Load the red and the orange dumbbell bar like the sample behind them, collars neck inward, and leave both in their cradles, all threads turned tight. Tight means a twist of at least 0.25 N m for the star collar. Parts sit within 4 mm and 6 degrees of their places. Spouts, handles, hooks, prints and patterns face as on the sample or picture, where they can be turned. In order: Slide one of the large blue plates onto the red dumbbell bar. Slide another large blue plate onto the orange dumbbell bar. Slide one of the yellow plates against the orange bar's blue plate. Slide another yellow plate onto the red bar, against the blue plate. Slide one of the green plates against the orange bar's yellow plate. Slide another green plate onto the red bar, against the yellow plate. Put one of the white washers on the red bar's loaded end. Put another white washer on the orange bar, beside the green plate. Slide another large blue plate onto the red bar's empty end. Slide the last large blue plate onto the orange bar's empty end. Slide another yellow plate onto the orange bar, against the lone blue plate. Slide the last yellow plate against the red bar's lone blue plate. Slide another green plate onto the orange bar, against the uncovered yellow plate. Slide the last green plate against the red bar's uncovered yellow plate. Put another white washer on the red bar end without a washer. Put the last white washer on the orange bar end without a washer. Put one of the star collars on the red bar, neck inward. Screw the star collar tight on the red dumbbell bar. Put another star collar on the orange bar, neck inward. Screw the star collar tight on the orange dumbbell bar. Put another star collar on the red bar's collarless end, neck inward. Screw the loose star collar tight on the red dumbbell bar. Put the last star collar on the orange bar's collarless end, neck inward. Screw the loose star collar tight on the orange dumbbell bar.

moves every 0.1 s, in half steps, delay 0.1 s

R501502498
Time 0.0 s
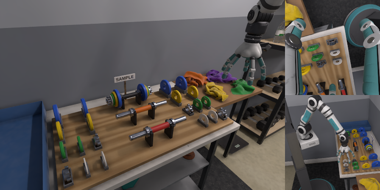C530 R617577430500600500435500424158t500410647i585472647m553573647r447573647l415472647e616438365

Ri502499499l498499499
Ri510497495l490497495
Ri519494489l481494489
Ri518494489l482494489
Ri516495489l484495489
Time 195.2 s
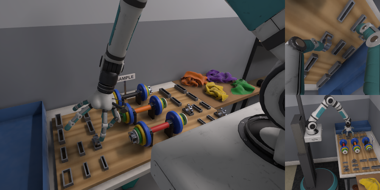C530 R455611377469593483408466481158t500458644i578475646m569595629r431594629l422474646e518470346

R493540502509464518500
R498532499507476513500
R503516499
hold
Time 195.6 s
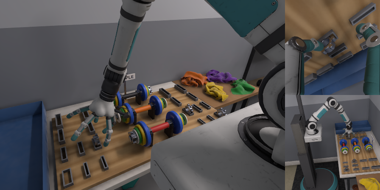C530 R453619378462590480420457458158t500458644i578475646m569595629r431594629l422474646e515477352

hold
hold
Rt500503500i489503502l512504502
Ri482506503l518506503
Ri482506503l518506503
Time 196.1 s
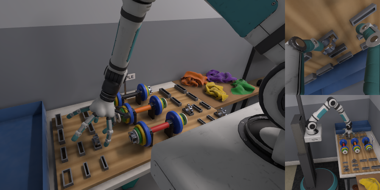C530 R453619378462590480420457458158t500459644i576476647m569595629r431594629l424475647e515477352

Ri482506501l518506501
Ri482506500l518506500
Ri482506499l518506499
Ri482505498l517506498
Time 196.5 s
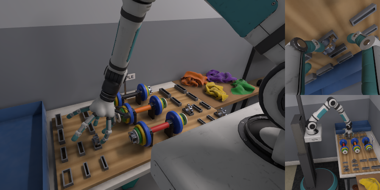C530 R453619378462590480420457458158t500461644i554483649m569595629r431594629l446482649e515477352

Rt500499501i485505498l515505498
hold
Rt500498501l506502499
Rt500498501
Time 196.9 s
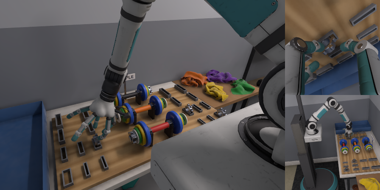C530 R453619378462590480420457458158t500460645i536489647m569595629r431594629l464488647e515477352

Rt500497501
R503504499
R502514501
R502522501
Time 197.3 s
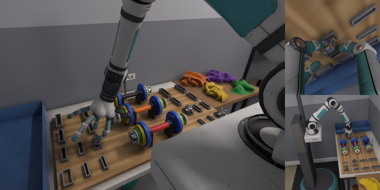C530 R453619378462590480420457458158t500457646i534489647m569595629r431594629l467489647e515477352

R502526501
R502524501
R503518499
R503510499
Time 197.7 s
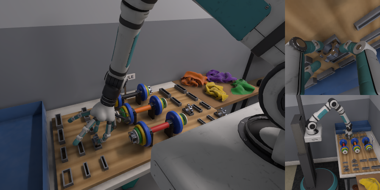C530 R453624378462590480420457458158t500457646i534489647m569595629r431594629l467489647e513481354

hold
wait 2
Ri492502501l508502501
R503502499
Ri492502501l508502501
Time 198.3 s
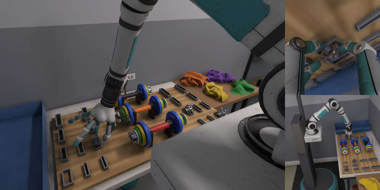C530 R453625378462590480420457458158t500457646i533490647m569595629r431594629l468490647e512482355

Ri491503500l508503501
Ri490503499l509503500
Ri490503498l510504498
Ri488504497l511504497
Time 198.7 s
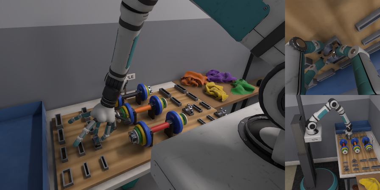C530 R453625378462590480420457458158t500457646i523493649m569595629r431594629l477492649e512482355

Ri487503496l514504495
Rl514503495
Rl514502495
Rl513501495
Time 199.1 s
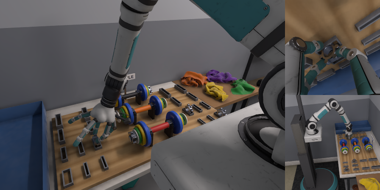C530 R453625378462590480420457458158t500457646i522495650m569595629r431594629l478495650e512482355

hold
R503498499
R503488499
R503474499499502497500
R504468501497520491500
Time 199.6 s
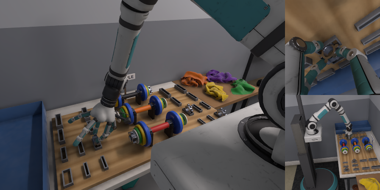C530 R453624378462590480420457458158t500457646i522495650m569595629r431594629l478495650e513481354

R505470506493540481500
R505474506491548476500
R504480508491552476500
R505484510493554477500
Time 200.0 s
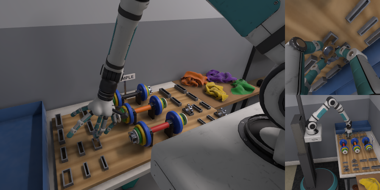C530 R454618379469594484408467481158t500457646i522495650m569595629r431594629l478495650e514476350

R507486511494554477500
R508490513496556478500
R508492513498558479500
R507492513498560479500
